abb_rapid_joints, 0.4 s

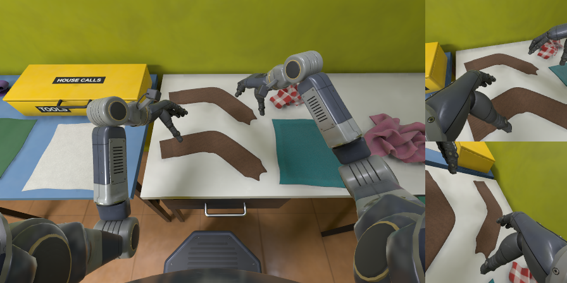R joints 35 52 -56 82 53 -74 -13, 579 -132 897, 0 0 -100, 76 65 1, 96, tips 15 -12 123, 21 106 124, 4 106 125, -13 107 122, -28 104 102. L joints 14 18 -11 106 33 -88 21, 482 100 896, -11 -59 -80, -99 2 12, 96, tips 15 12 123, 21 -106 124, 4 -106 125, -13 -107 122, -28 -104 102. Torso joints 558. Base. Head 0 58. Camera 103 0 1405, 53 0 -85, 0 -100 0
T_ROB_R: MoveAbsJ [34.6,52.0,-55.9,82.2,52.8,-74.3,-13.4], vmax, fine, tool0;
T_ROB_R: g_MoveTo 96.0;
T_ROB_R: Set_thumb [15.0,-12.0,123.1];
T_ROB_R: Set_index [21.1,105.6,124.2];
T_ROB_R: Set_middle [4.0,106.3,125.3];
T_ROB_R: Set_ring [-12.5,106.7,121.6];
T_ROB_R: Set_little [-28.1,104.4,102.2];
T_ROB_L: MoveAbsJ [14.3,17.6,-11.2,106.2,33.5,-88.5,20.8], vmax, fine, tool0;
T_ROB_L: g_MoveTo 96.0;
T_ROB_L: Set_thumb [15.0,12.0,123.1];
T_ROB_L: Set_index [21.1,-105.7,124.2];
T_ROB_L: Set_middle [4.0,-106.2,125.3];
T_ROB_L: Set_ring [-12.5,-106.9,121.5];
T_ROB_L: Set_little [-28.2,-104.4,102.2];
Set_torso [558.0];
Set_base [0.0,0.0,0.0];
Set_head [-0.1,58.0];

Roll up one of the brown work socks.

T_ROB_L: MoveAbsJ [23.0,27.0,-29.6,101.7,26.2,-86.6,24.3], vmax, fine, tool0;
Set_base [-0.1,-0.1,0.0];
Set_head [0.0,58.0];
